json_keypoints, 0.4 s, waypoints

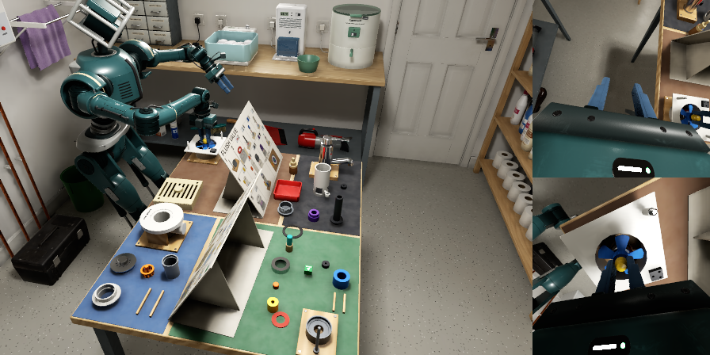R 451 -36 83, 1 -1 -100, 99 -16 1, 20. L 488 245 208, 66 -3 -75, -5 -100 0, 41. Base. Camera 1012 -1460 957, -16 80 -58, 98 20 0
{"right": {"points": [449.6, -33.8, 202.7, 430.9, -32.4, 82.5, 470.8, -38.8, 83.0]}, "left": {"points": [408.9, 249.0, 298.0, 486.3, 214.9, 207.6, 489.4, 275.6, 207.8]}, "base": [0.0, 0.0, 0.000]}

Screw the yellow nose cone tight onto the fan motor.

{"right": {"points": [449.7, -34.2, 203.0, 442.4, -22.1, 82.7, 457.9, -51.3, 83.4]}, "left": {"points": [409.4, 248.3, 297.3, 486.8, 214.2, 207.0, 489.9, 274.9, 207.1]}, "base": [0.0, 0.1, 0.000]}
